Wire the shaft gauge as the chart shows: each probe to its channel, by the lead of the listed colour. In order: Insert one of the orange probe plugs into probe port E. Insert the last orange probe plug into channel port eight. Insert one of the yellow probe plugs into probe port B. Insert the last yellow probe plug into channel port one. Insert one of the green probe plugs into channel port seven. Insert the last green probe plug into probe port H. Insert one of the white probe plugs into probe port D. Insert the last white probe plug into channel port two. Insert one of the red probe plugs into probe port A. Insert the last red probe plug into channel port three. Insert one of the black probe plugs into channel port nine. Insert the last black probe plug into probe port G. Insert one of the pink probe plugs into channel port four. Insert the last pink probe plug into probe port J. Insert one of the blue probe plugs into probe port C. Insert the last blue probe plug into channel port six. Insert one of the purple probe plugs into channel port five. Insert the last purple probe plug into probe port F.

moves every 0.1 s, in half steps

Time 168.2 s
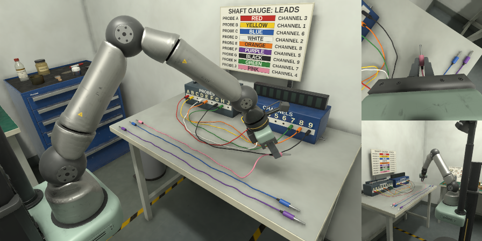C529 R570621400550587498496500400012e464521401

R492504560500464500500
R492502560502462501500
R492502560502462501500
R490502559500464500500
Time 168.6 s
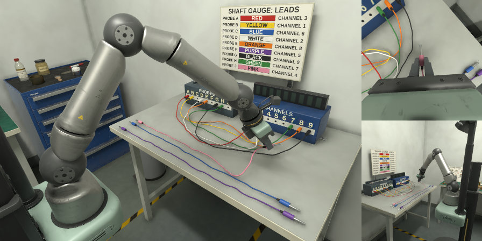C529 R568621412549587510521500402012e465520395

R489504560500464500500
R490504559502464501500
R491504557502464501500e515508486
R492502560501464498500
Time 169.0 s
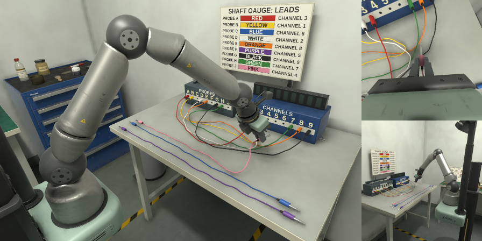C529 R566622426543587525550500414012e468521391

R490502563501466498500
R490502563500468500500
R491504561500474500500
R494506556500484500500
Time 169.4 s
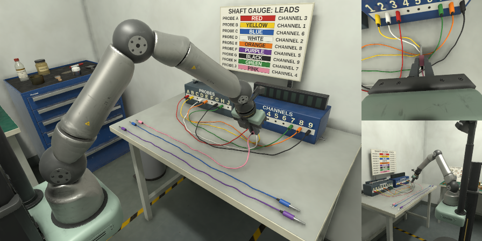C529 R564623440536587534569500428012e472524391

R498504545
R503504527500498500500
R505502512
R504500505
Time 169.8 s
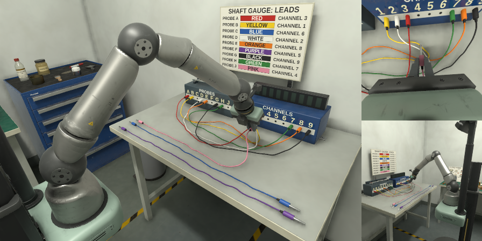C529 R564624447535587536572500430012e473526394

hold
hold
hold
hold
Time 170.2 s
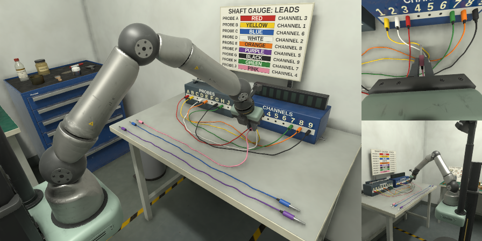C529 R564624447535587536572500430012e473526394

R506500506
R514500515
R527500529
R539500540
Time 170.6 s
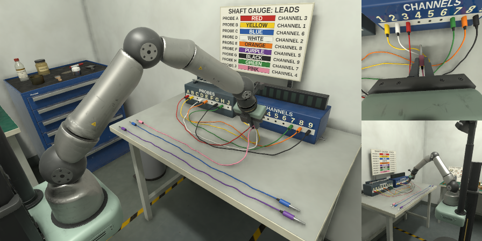C529 R569623452535587536572500430012e475529397

R543502545
R543504542500500500500
R533512535
R525520525
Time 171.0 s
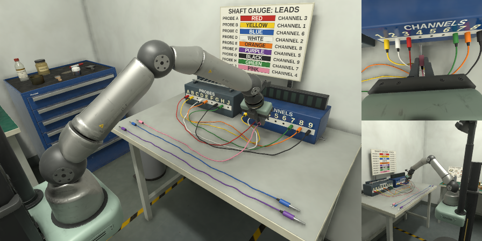C529 R577626460534587535572500430012e481537403

R517520519
R514516515
R514510515
R516504516
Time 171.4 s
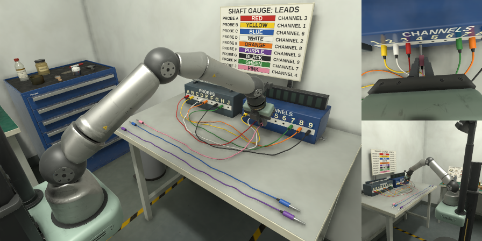C529 R580629463535587536572500430012e484543406

R517500519
R519500520
R517500519
R517498519
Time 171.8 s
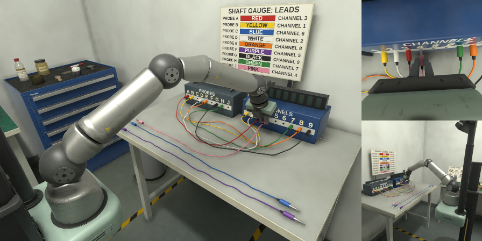C529 R584629467534587535572500430012e486548409

R517500519
R518500517
R519500520
R514500515
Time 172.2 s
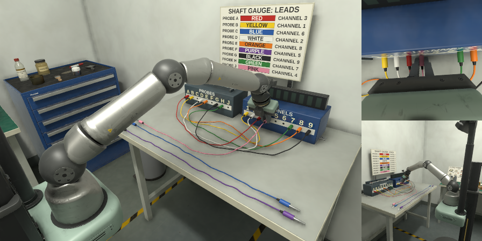C529 R586629470533588534572500430012e488552411

R513500514
R514500512
R510500510
R506500506
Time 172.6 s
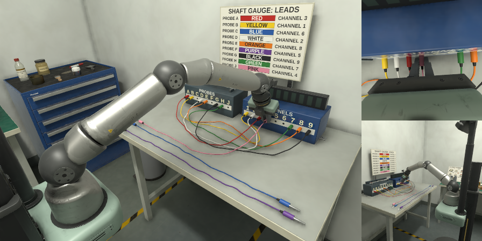C529 R586629470533588534572500430012e489553411

R502500501
R498500499
R498500499
hold
R498500499
hold
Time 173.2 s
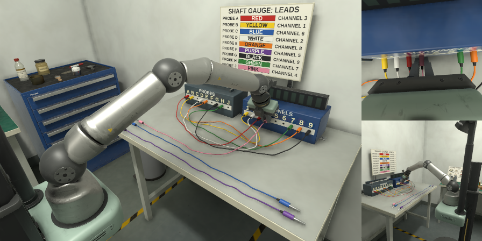C529 R586629470535587535572500430012e488552411

R498500499500500500510
hold
hold
hold
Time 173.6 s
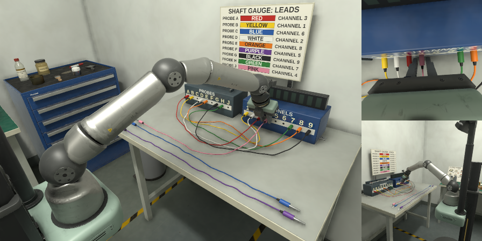C529 R586629470535587535572500430022e488551411

R498498499
R497490496
R495480493
R486462488
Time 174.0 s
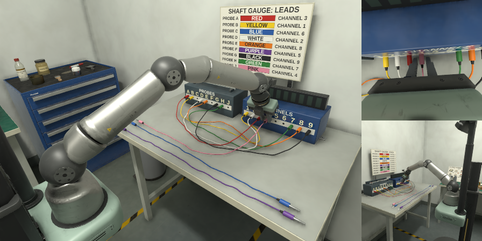C529 R585627469535587535572500430022e487549410

R474448485500498500500
R449446492500492500500
R425458503500486500500
R408478517500478500500
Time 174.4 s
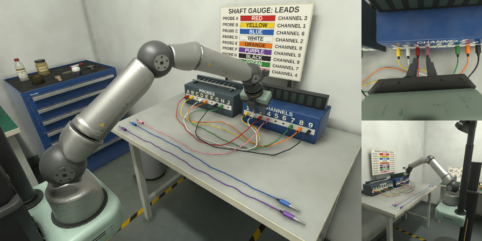C529 R574616467533587537576499435022e479536406

R400496526499470502500
R397502532499466502500
R395502532502466501500
R396502531502464501500
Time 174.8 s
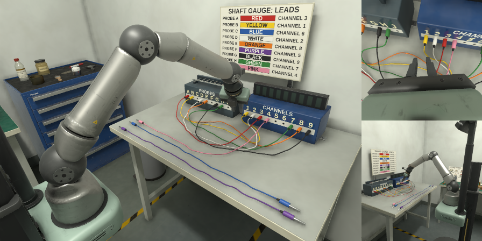C529 R552615474523587544589500454022e471526401

R398502530499464502500
R397502532499464502500
R396502531500464500500
R397502529500466500500
